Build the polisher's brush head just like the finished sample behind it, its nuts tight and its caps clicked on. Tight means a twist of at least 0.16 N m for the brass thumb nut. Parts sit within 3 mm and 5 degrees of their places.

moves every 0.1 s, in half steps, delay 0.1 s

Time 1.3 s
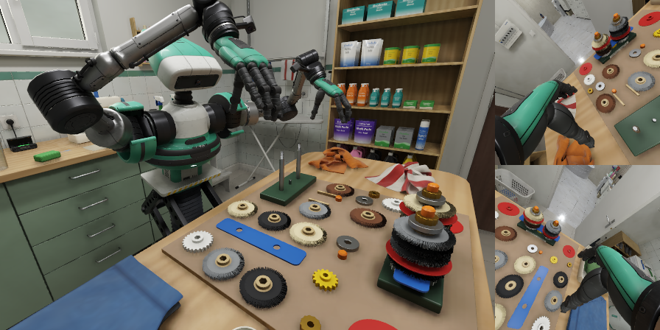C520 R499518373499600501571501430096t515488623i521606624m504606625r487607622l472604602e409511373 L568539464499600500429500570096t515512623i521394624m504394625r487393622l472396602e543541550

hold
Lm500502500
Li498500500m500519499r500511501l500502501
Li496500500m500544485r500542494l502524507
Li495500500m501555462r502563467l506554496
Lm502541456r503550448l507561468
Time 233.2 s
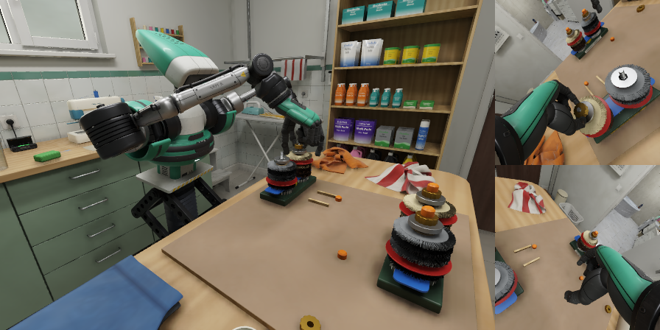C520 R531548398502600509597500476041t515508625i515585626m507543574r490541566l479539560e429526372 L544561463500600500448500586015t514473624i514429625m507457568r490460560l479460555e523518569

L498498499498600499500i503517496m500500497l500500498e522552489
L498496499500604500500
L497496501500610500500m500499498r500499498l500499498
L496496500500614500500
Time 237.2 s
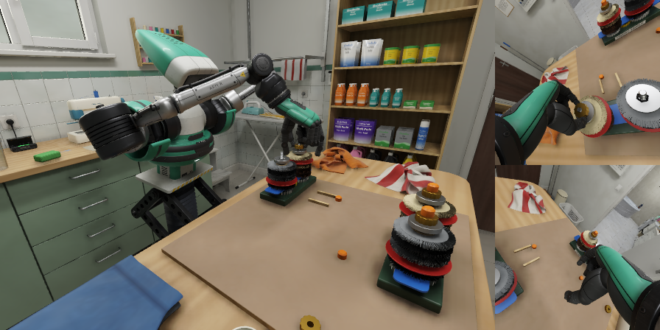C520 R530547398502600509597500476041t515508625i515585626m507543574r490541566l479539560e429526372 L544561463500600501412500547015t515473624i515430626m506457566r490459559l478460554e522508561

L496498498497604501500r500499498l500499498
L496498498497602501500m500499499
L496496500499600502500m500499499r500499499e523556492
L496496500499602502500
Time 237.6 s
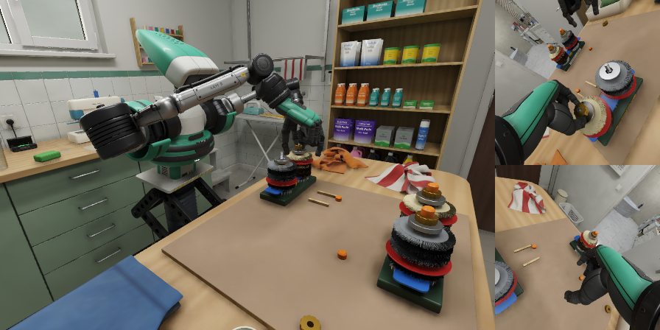C520 R531548398502600509597500476041t515508625i515585626m507543574r490541566l479539560e429526372 L544562463500600500478500598015t514474624i514431626m506456563r490458556l478458551e524522569

L496498500499608502500
L496496500498614499500
L495496502498616499500
L496496503500616500500
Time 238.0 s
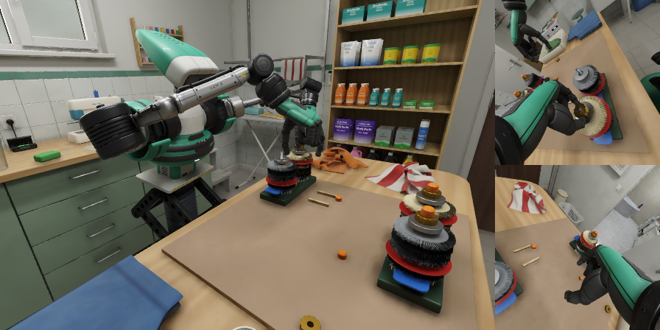C520 R531548398502600509597500476041t515508625i515585626m507543574r490541566l479539560e429525372 L544562462500600500544500590016t514474624i514431626m506455563r490458556l478458551e529527560

L496496503502616501500e518502393
L496496503503614499500e507488392
L498496504501614498500e499480390
L497496505501598498500t502490498i502511498
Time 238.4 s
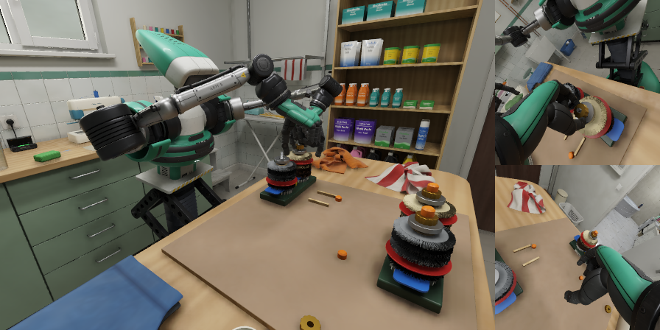C520 R531548398502600509597500476041t515508625i515585626m507543574r490541566l479539560e429525372 L543562462500600499598500518016t514474624i515431626m506455563r490458556l478458551e533528534

L497496505503554499500t500498500i500502500e493484450
L500496504503500499500t499500500i500499500
L500496504504442497500t500500499i500498500
L500498504501402498500t500501500i500497500e504498587
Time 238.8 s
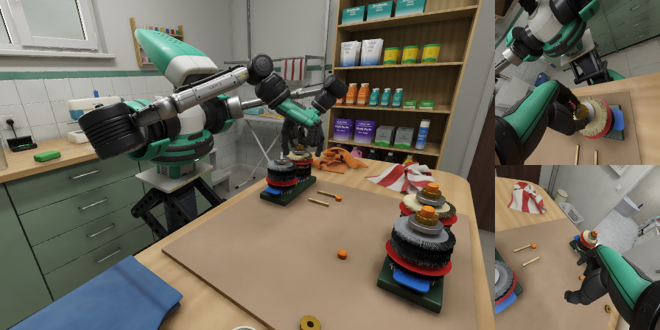C520 R530548398502600509597500476041t515508625i515585626m507543574r490541566l479539560e429525372 L543562462499600499600501492019t512477625i514430626m506455563r490458556l478458551e533526532

L498498504500386500500t501502500i500497500
L499498502500382500500
L500500500500382500500t501501500i500500499m500501503r500501502l500501501e481496608
L500500500500384500500t501500500m500501507r500503503l501503503
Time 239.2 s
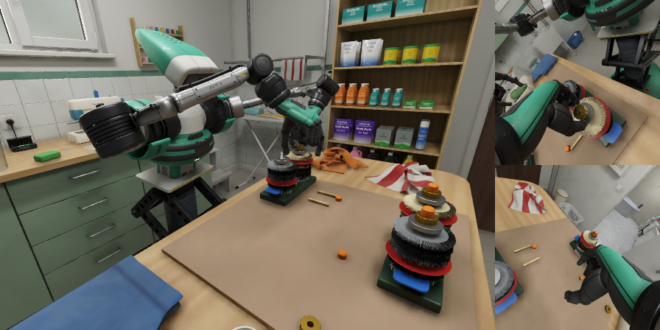C520 R530548398502600509597500476041t515508625i515585626m507543574r490541566l479539560e429525372 L543562463500600501575499566022t513478625i515427626m506455563r490458556l478458551e531526554

L497500501500384500500i500501500m500502507r500501506l501502505e466482591
L497498501498384499500t501500500m500500506r500501504l501501503
L497498501496390498500m500500502l500501502
L498498499496396498500m500500502r500500502l500500502e475466529
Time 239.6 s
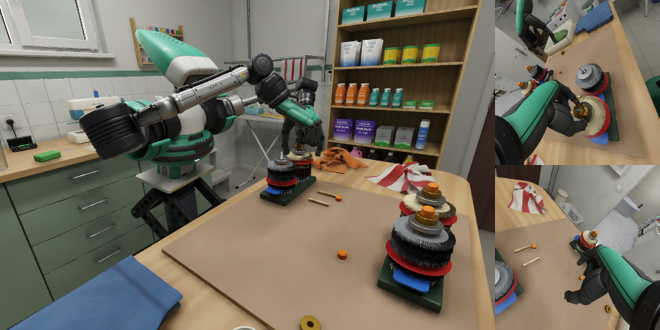C520 R530547398502600509597500476041t515508625i515585626m507543574r490541566l479539560e429526372 L543562463500600501502499600021t514478625i515427626m506457571r490460561l479461555e524522568

L501498498498400499500m500500502r500500502
L501500498498400499500i500502500
L500500500498396499500r500500502l500500501
L500500500501390498500e499440440
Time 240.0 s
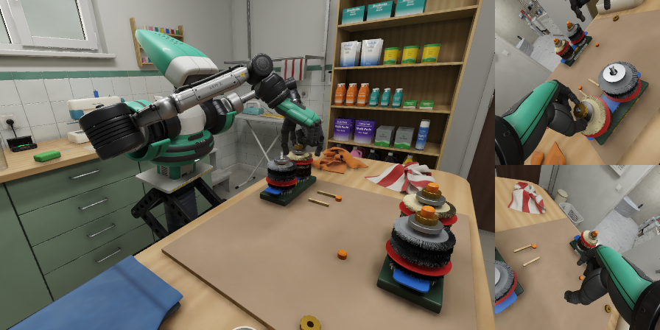C520 R530548398502600509597500476041t515508625i515585626m507543574r490541566l479539560e429526372 L543562463499600500435499576021t514478625i515428626m506457573r490460563l478461557e522513566

L500498500501386498500
L500498500501384498500t501498500i501503499m500500502r500500502l501500502e497440402
L500498500501418498500t500494500
L500498500501464498500i500502500
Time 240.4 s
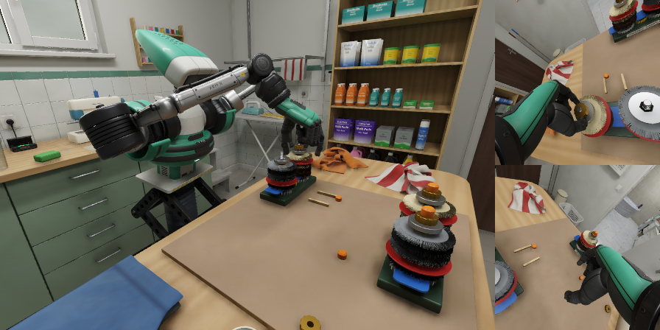C520 R530548398502600509597500476041t515508625i515585626m507543574r490541566l479539560e429526372 L543562463499600499401499515020t515478625i515428626m506457573r490460565l478461558e522504553

L501498503501492498500t500498500i499500500
L501498503501502498500t501495498i500505499m500499499r500500499l500500499
L500500500500534500500t501488496i501512497m500500497r500500497l500500498
L499500497500578500500t501482495i502517496m500500497l501500497e502532572
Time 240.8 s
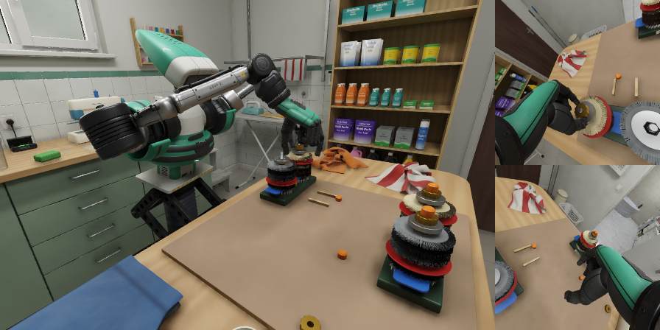C520 R530547398502600509597500476041t515508625i515585626m507543574r490541566l479539560e429526372 L543561463500600500400500502017t515475624i515430625m507457574r490460566l479461559e522503551

L500500500500606500500m500500497r500500497
L499498502498614499500m500500497r500500497l501500497
L498498499497610501500i503516496m500500497r500500497e498556565
L496498498497604501500m500500497r500500497l500500498
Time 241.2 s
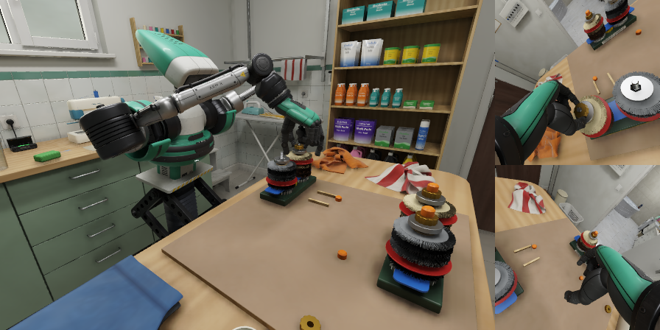C520 R531547398502600509597500476041t515508625i515585626m507543574r490541566l479539560e429526372 L544562463500600500428500570015t515473624i514430625m507457570r490460562l480461556e522514567

L496498498498600499500m500500497r500500497l500500498
L496498498498600499500e521556495
L496496500500602500500t503484496m500500497r500499498l500499498
L497496501500606500500
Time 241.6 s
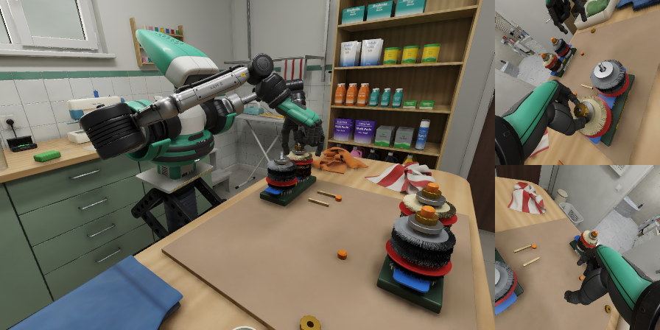C520 R531548398502600509597500476041t515508625i515585626m507543574r490541566l479539560e429526372 L544562463500600500493500600015t513473624i515430625m507457566r491460559l479461553e525524567

L496496500500612500500
L496496500500616500500t503485496m500499498r499499499l500499499
L495496502500616500500
L496496503500616500500e521502393
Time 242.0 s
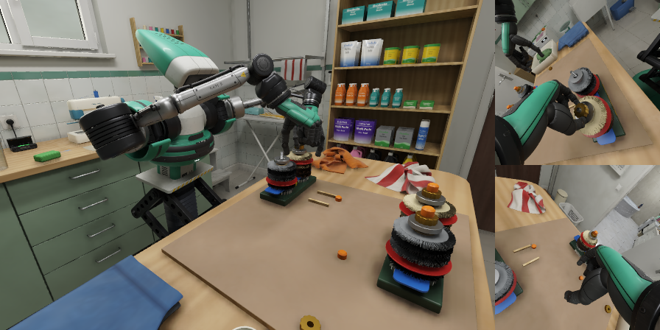C520 R531548398502600509597500476041t515508625i515585626m507543574r490541566l479539560e429526372 L544562462501600500567500574015t514473624i515430625m507456563r490459557l479460552e532529551

L496496503502614501500t504484496r500499499l500499499e509490393
L495496504503614499500
L497496505501604498500t503489497i502512497e494484408
L497496505503564499500t500496499i500503499
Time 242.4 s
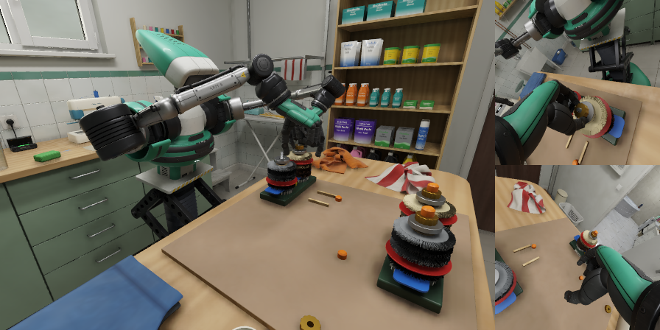C520 R531548398502600509597500476041t515508625i515585626m507543574r490541566l479539560e429526372 L543562462499600498600501502016t514474624i515431625m507456563r490458556l478458551e533528530

L499496506504512497500t499500500i500499500r500501501l500501501
L499496506504452497500t499500500i500498500e501492539
Re504504500 L500498504504408497500t500500499i500497500
L500498504501388498500
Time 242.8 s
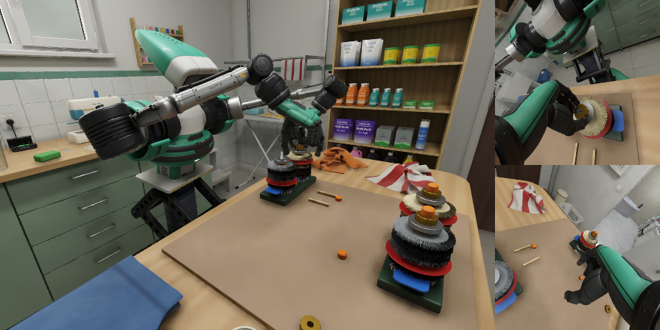C520 R530548398502600509597500476041t515508625i515585626m507543574r490541566l479539560e429525372 L543562462499600499600501498019t513477625i515430625m507456563r490459557l478459552e533526531

L498502504500384500500t501500500i500499500e492502614
L499496502500384500500i500501500
L499500502500382500500e472490604
L500498500500382500500t501501500m500501503r500500502l501500502
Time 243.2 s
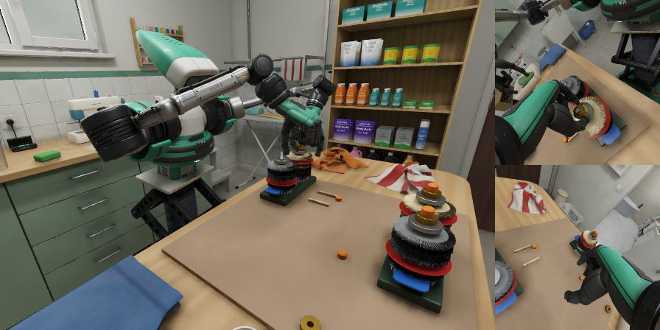C520 R531548398502600509597500476041t515508625i515585626m507543574r490541566l479539560e430526372 L543562463500600501563499578020t514477624i515428625m507456563r490459557l478459552e530526558

L497498501498384499500m500501504e467478573
L497502501498390499500
L500500500498396499500r500500501l500501501e473468536
L502500501498400499500
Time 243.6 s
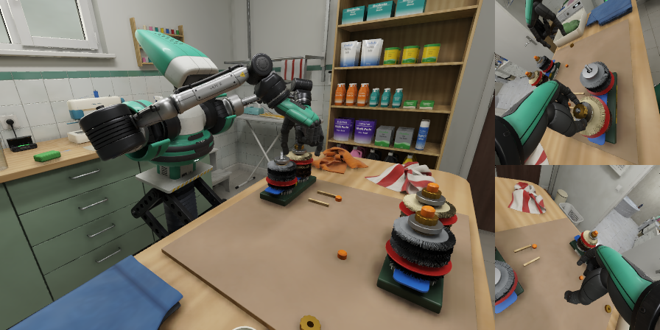C520 R530548398502600509597500476041t515508625i515585626m507543574r490541566l479539560e429526372 L543562463500600501496499600020t514478624i515428625m507457566r490459559l479459554e525522568

L500500500498400499500
L500500500501396498500e495448468
L500500500501390498500i501502500
L500498500501386498500
